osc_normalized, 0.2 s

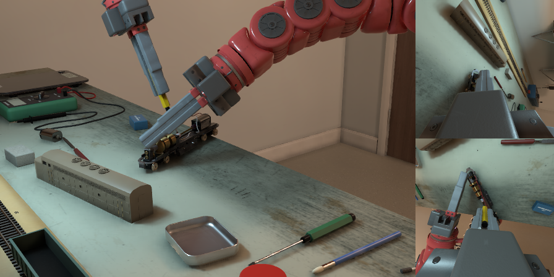R 592 -255 953, -18 33 -93, -16 -94 -30, 10. L 653 -186 899, 79 -22 -57, 44 -45 78, 0. Camera 991 447 1140, -54 -78 -32, -82 58 -3

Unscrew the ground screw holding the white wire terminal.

[-0.006, 0.005, -0.012, 0.000, 0.000, 0.000, 0.99, 0.000, 0.000, 0.000, 0.000, 0.000, 0.000, 1.00]
